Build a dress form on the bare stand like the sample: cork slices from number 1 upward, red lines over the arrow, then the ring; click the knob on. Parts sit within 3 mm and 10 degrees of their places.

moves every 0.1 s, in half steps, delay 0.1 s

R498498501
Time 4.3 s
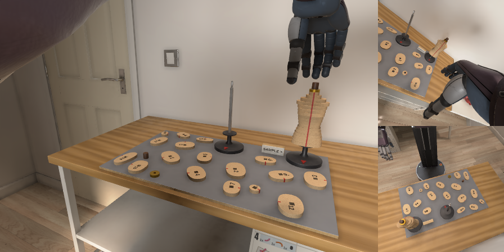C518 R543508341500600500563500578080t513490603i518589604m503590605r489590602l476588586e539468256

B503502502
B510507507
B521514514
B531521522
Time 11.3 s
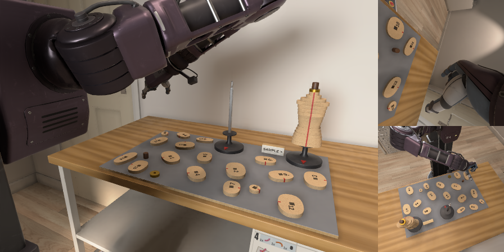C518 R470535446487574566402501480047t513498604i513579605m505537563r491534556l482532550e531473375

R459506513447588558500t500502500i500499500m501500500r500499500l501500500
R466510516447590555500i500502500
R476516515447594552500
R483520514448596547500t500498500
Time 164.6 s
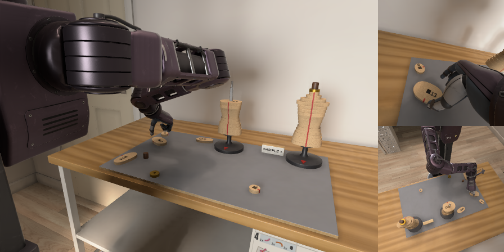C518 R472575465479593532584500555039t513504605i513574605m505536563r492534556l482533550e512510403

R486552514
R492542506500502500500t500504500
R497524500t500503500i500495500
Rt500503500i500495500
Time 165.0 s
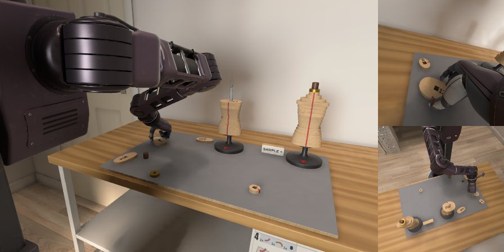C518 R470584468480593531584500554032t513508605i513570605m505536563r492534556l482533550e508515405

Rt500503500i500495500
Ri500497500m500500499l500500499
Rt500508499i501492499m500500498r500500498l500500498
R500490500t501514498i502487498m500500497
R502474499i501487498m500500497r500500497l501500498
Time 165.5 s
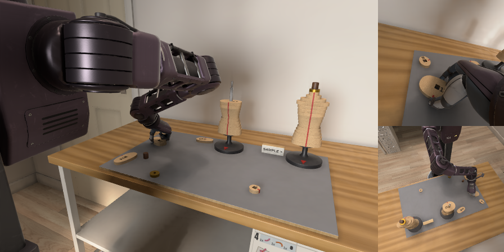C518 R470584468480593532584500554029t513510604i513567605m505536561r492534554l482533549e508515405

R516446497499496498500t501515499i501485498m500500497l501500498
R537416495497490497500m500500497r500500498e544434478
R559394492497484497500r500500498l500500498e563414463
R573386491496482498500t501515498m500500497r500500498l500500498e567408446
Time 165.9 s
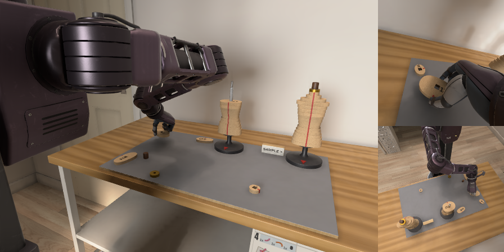C518 R476570467479593530581499558029t513510605i513566605m505537557r492534552l483533547e515504401

R581386487495482497500e567420436
R584390485495482497500m500500498r499500498l500500498e563424426
R585388483497482497500m500500498r499500498
R584394482497482497500
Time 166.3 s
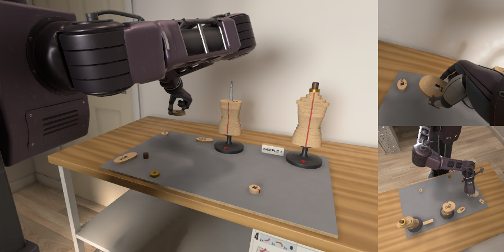C518 R493549464478594525574500567029t513510605i513566605m505537554r492534549l482533544e527490387

R584394482497482497500
R587396479497480500500m500501499r500501499l500501499
R589400478499480498500e532466420
R590408477500480500500e526474428
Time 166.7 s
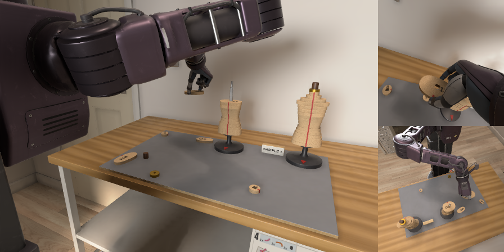C518 R510529460476595521565500576029t513510605i513566605m505537553r492534548l482534543e535482372

R594420476500480500500
R599436474503478503500
R594462476504478505500r500501499l500501499
R584486479504480505500
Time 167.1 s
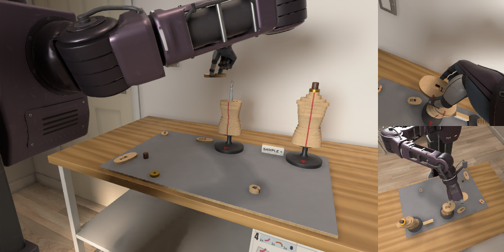C518 R528517456471594518553500585029t513510605i513566605m505538553r492535548l482534543e539482361

R561506483504484505500
R539514488503488503500
R520514493
R507506496
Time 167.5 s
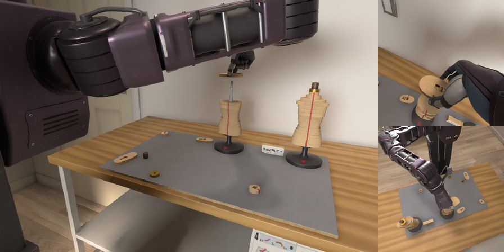C518 R537518453467593517546500589029t513510605i513566605m505538553r492535547l482535542e541486358

R499500498500500500500
hold
hold
R497508500
R496516498
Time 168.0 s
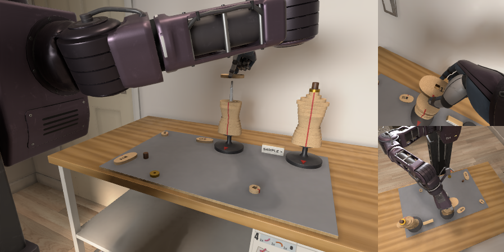C518 R538519453467593517546500589029t513510605i513566605m505538553r492535547l482535542e541486357

R496526498
R496530498e502506496
R497534500
R497532500
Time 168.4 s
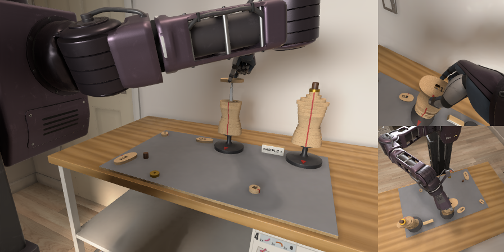C518 R538523453467593517546500589029t513510605i513566605m505538553r492535547l482535542e542488357

R497534500
R497536500
R499546498
R496550498t500511499i501489499r500501500
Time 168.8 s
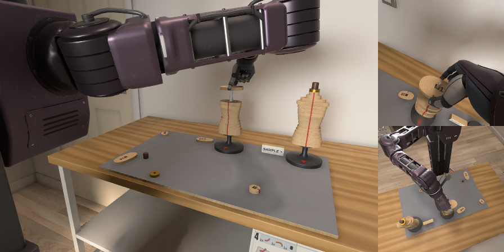C518 R538530453467593517546500589029t513510605i513566605m505538553r492535547l482535542e542490357

R496546498t500504500i500496500
R497532500t500499500i500501500r500499500
R497516500t500497500i500503500r500499500
Rt500495500i500505500
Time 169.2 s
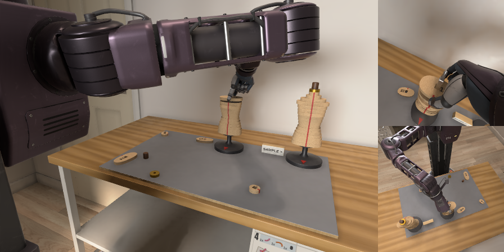C518 R538539453467593517546500589031t512509605i512568606m505538553r492536547l482535542e543493357

R496498498500498500500t500491500i500509500m500499504r500499503l501498502
Rt500494500i500507500m500499506l501498505
R499498498t500497500m500499506r500499506l500499503
Rm500500505l500500505
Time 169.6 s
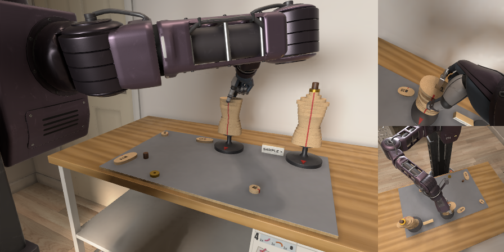C518 R538539453467593517545500589042t512501605i512577606m505536557r492534550l482533545e543494357

R503492497t500501500m500500504l500500503
R512480493499498498500r500500502l500500503
R512452495496488493500r500500502
R497420503494472484500e491464518
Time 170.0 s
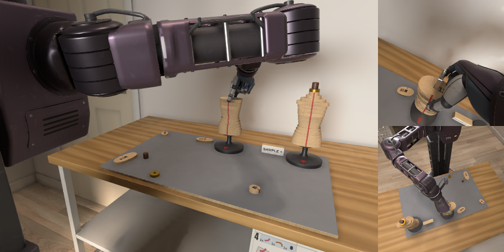C518 R539537452467593516544500590042t512502605i512577606m505536562r492534554l482533549e543493357

R457414510491456474500
R411442507491446468500
R378484495493442467500t500503500i500497500
R367520481497444469500
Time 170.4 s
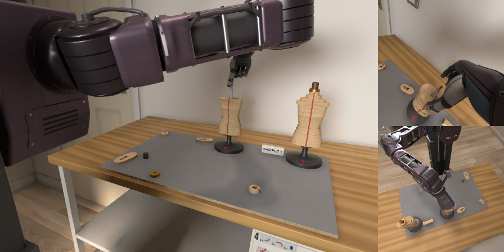C518 R533525453478597505522500598042t512502605i512577606m505536562r492534555l482533550e541487361

R366544471501450473500t500503500i500497500e495494512
R367556466502452477500t500503500i500497500
R371560465503454479500t500501500i500499500
R371564465503454479500t500505500i500495500m500500499r500500499l501500499
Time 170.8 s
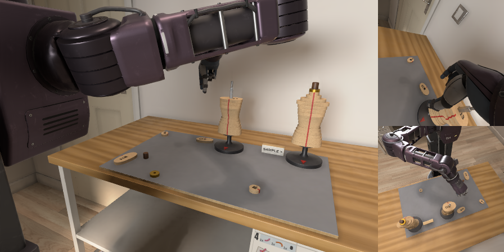C518 R509531449497600500487499599037t512505605i512573606m505536562r492534555l482533550e539485364

R370566463506454479500t501500500i500499500m500501500r499500500l501500500
R373566463507454481500t501505500i501494500m500500499r500500499
R373568463509452482500t500501500i500498500m500500501r500500501e475518560
R375568464510454484500t500507499i501493499m500500499r500500499l500500499
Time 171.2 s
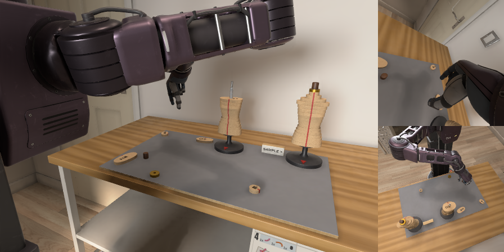C518 R485544442511599505458500591032t513508605i513570606m505537562r491534555l482533549e537488372

R377570462513454484500t500498500i500504500m500500501r500500501l500500501
R378574461513456484500
R387576462514458486500
R402572465512464490500
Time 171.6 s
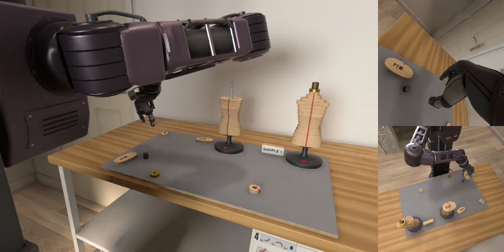C518 R462557435519597517432500574031t513509605i513570606m505537562r492533556l482533550e529495386

R426564471509472492500
R453548482506484495500
R478530492
R492514496503498500500
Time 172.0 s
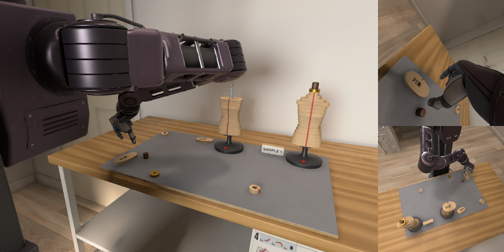C518 R447570430520594527420500559033t513508605i513572606m505537563r492534556l482533550e521507396

hold
hold
hold
R494512500
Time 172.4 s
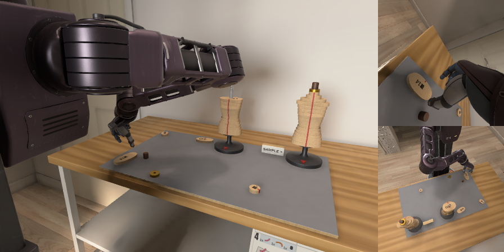C518 R447571430520594528419499559033t513508605i513572606m505537563r492534556l482533550e521509396

R493526498499500498500
R492548496e490534503
R493560498t500505500i500496500e488540502
R494556500
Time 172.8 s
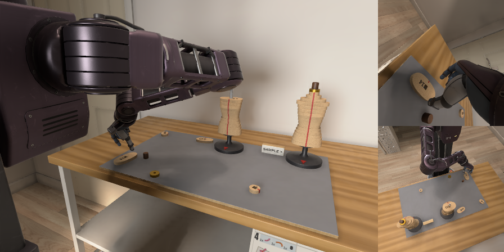C518 R446576430520594528419500559033t513508605i513572606m505537563r492534556l482533550e520513396

R496540498
R497520497t500504500i500495500
hold
Rt500504500i500495500
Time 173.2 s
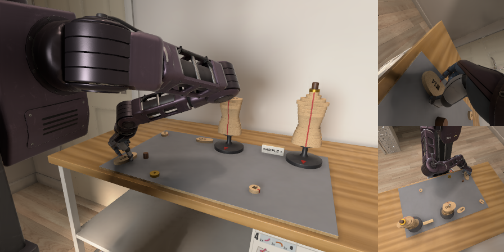C518 R445584429520594528419500559025t513513605i513566606m505537563r492534556l482533550e518519396

Rt500502499i500497499
Rt500508499i501492499m500500498r500500498l500500498
Rt500512498i501488498m500500497
R498498501t500506499i500495499r500500497
R498490501500492500500m500500497l500500498
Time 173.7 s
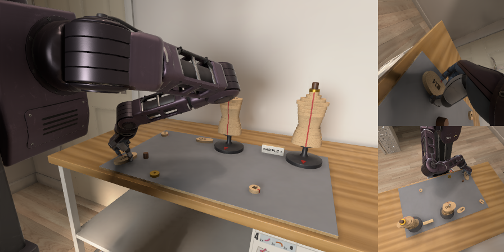C518 R446584429520594528419500559024t513514605i513564605m505537561r492534554l482533549e518519396

R498482501500480500500r500500498
R498482504500460500500i501494500m500500497r500500498l500500498
R501486507502442499500
R502492509502430499500m500500498r500501498l501501498
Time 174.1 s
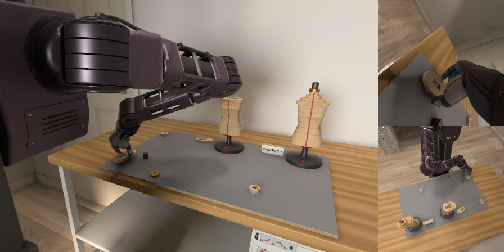C518 R445582430515594531410500544024t513514604i513565605m505537557r492533552l482533547e520511396

R501496507500426500500t501507499i501492499m500501498
R501496507500428500500t501509499i501491498r500501498l500501498
R501496507500432500500t501510499i501489498m500500498r500501498
R501496504500440500500t501512498i501489498m500500498l500500498
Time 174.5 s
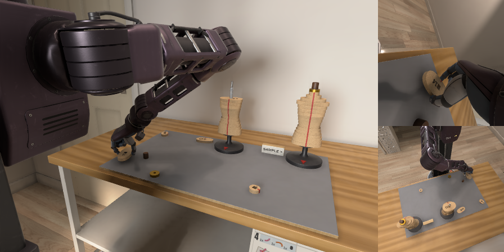C518 R445581431501594535400500503024t513514604i513564605m505537555r492534550l482534545e516497400

R500496503500446500500t501514498i501488498r500501498e430442532
R500498500500450500500t500509499i500492499l500501499e453474521
R500498500499450498500t500508499i500493499e470494514
R502500499499442498500t501509499i501492499
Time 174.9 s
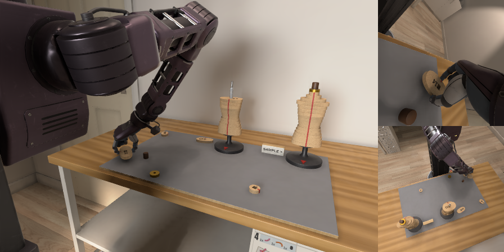C518 R445580432486593534407500462024t513514604i513564605m505537553r492535547l482535543e503485407

R500498497499432498500t501511499i501490499r499501500e476514515
R502500496500424500500t501512498i501488498e482528515
R502502496499422498500t501513498i501487498e486540514
R505502496499422498500e486546514
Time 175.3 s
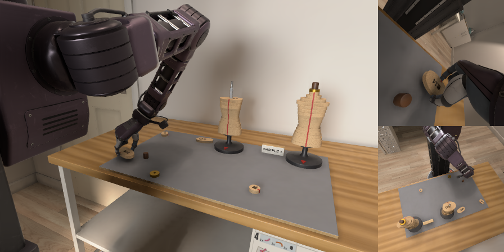C518 R446580432475593526429500430024t513515605i513565605m505537553r491536547l482536543e500487409

R502504496499424498500e483550514
R503506497499432498500e483548511
R500512497500444497500t501510498i501490498e479546512
R500516497500462497500t500503500i500497500e488540507
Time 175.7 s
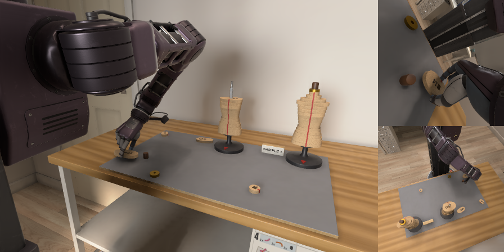C518 R447581431466594508476500403023t513515605i513564605m505537553r491536547l482536543e496498412

R499518498499478498500t500499500i500501500e492530506
R499512498t500497500i500503500e496520501
R497506500500498500500t500495500i500505500
Rt500491500i500508500m500499504r500498502l500498502
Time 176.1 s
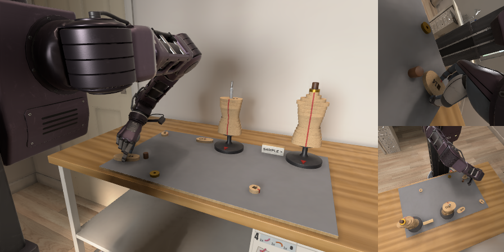C518 R447584430466594503489499401027t513512605i512567605m505537553r491536547l482536543e495503413

Rt500493500i500506500m500500505r500499502l500499502
Rt499496500i500503500m500500505r500499505l500499503
R499492498502504499500m500500505
R499478498500510497500r500500502l501498503e516490494
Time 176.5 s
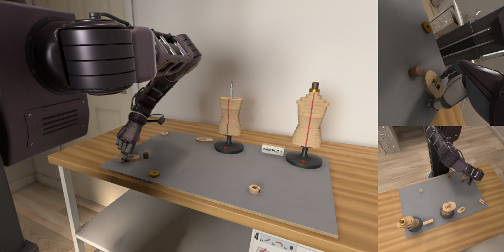C518 R447584431466594504489500401037t513505605i512573605m505537558r491535550l481534545e495503412

R496466498499526493500t500501500m500500503r500500502l501498503e535492486
R496464498497548490500l501499503e552498477
R494468500496566485500r500500502e556502474
R493476501491574484500e551498473
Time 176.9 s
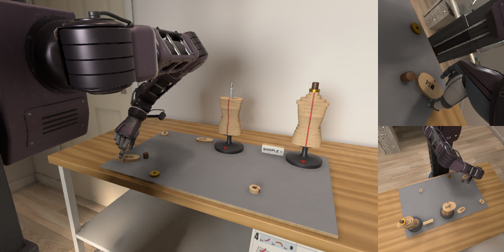C518 R446579431471595508473500404037t512505605i512574605m505537562r491535553l482532549e500501410

R493480501489576483500
R494484502487578485500r500499501
R494488502486578486500t500501500i500498500
R494488502483578489500t501506500i501493500m500500499r500500499l500501499
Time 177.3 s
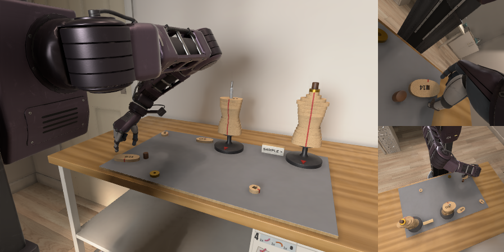C518 R446575431487598513430500428037t512506605i512574605m505537562r491534555l482532550e508498406

R497490503481578490500t500501500i500498500m500499500r501500500l500500501
R498490504479578491500t500507500i500493500m500500499r500500499l500500499
R498492504478578495500t500499500i500502500m500500501r500500501l500500501
R498492504477578498500t500498500r500500501
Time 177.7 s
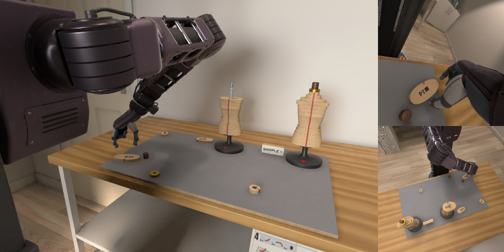C518 R446573432499600504404500472031t513509605i513569605m505536562r492534555l482533550e509491405

R503494503477578501500
R504494502479578502500
R507496502480578507500
R508496501481578508500
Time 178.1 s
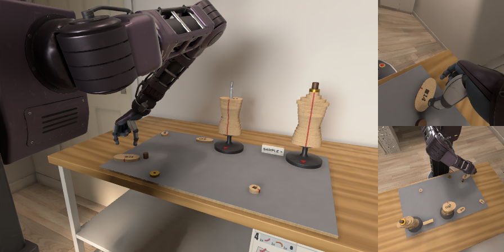C518 R447572432496599488405500530034t513508605i513571605m505537563r492534556l482533550e509482403

R510496499482578510500
R509496498486578512500
R509498495489578512500
R510498494492578512500
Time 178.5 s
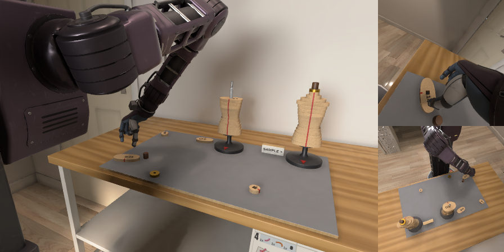C518 R448571432481597483433500574034t513507605i513571605m505537563r492534556l482533550e510478401

R512500493492580512500e524512485
R511500491496580511500e537536482
R509504489498574510500e549560480
R507506489500564506500e542572485
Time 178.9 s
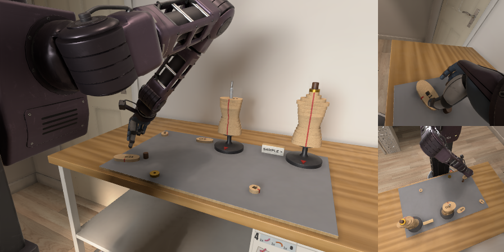C518 R450571431467594491473500596034t513507605i513571605m505537563r492534556l482533550e514481398

R504510492500550506500e532574489
R498514494500534503500e517562496
R495514497501518502500e506542500
R494508500e501520502
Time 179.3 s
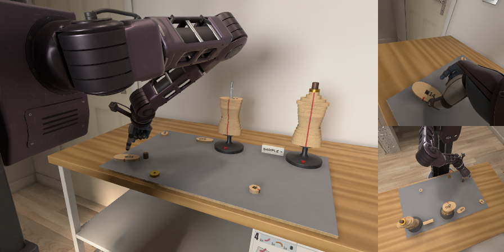C518 R451573430462593503508500600034t513507605i513571605m505537563r492534556l482533550e520494396

Re502510499
R498498501500500500500
hold
hold
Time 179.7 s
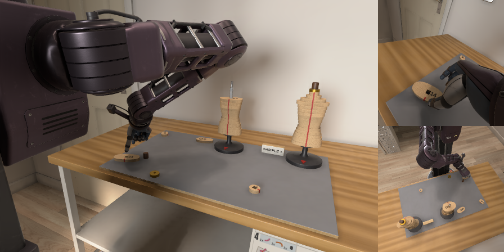C518 R451574430463593504511500599034t513507605i513571605m505537563r492534556l482533550e521497396

hold
hold
R497500500
R497502500
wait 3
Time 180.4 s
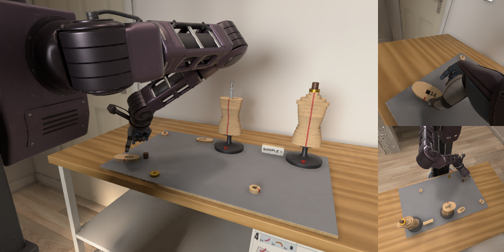C518 R451574430462593504511500599034t513507605i513571605m505537563r492534556l482533550e521497396

R490506501
R481516503e494528508
R477536504500502500500
R480548501t500504500i500495500e499584496
R487546500e505574491
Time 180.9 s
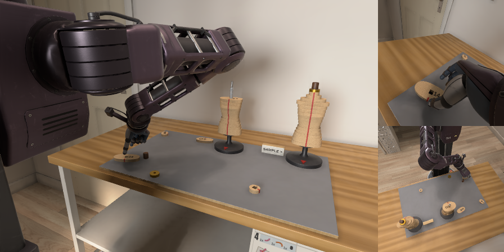C518 R449577430462593504511500599034t513507605i513571605m505537563r492534556l482533550e519501398

R494534500t500504500i500495500
R497516500502500499500t500504500i500495500
R497506500t500504500i500495500
Rt500504500i500498500
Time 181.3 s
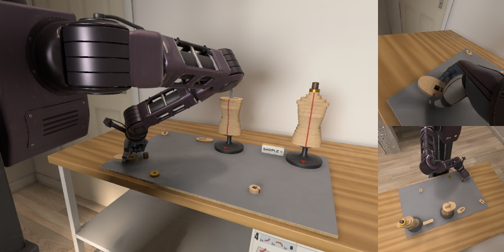C518 R447584431463593504512500599026t513512605i513565606m505537563r492534556l482533550e519512397

Ri500496499m500500499
Rt501509498i501491498m500500497r500500498l500500498
R500492500t500513497i501486497l501500498
R501474502m500500497r500500497
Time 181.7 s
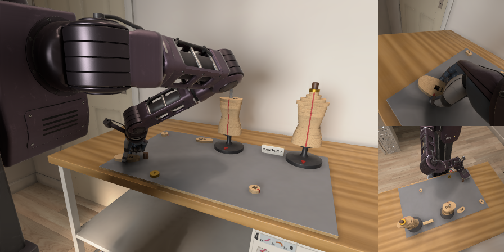C518 R447584431463593504512500599024t513513604i513563605m505537561r492534555l482533549e520512396

R515446506500502497500t500514498i501486498m500500497l501500498
R537418510500506497500t501514498r500500498
R561402514499508496500m500500497r500500498l500500498e537394461
R578396518499510496500e542380444
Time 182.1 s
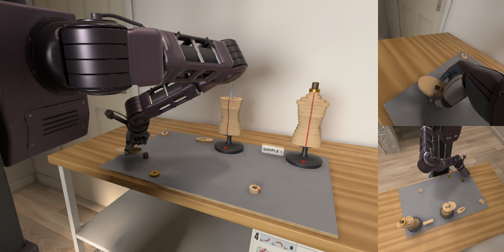C518 R451576432464593505514500599024t512513604i512563605m505537558r492534552l483533547e522504395

R589398522498512494500i502486497m500500498r500500498l500500498e539388431
R596402524498514494500m500500498r500500498e541414416
R599406524499514496500e542440407
R600410526500512497500m500501498r500501498l500501498e538458408
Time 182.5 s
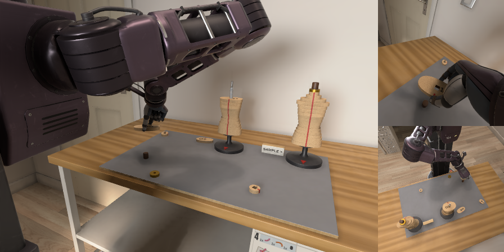C518 R467557436467594507521500598024t512513604i512563605m505537555r492534550l482533545e530484382

R603412529500512497500e533474415
R604414527499512498500e523478425
R606418526499514498500e514476436
R604420525499514498500r499501499l500501500e512488448
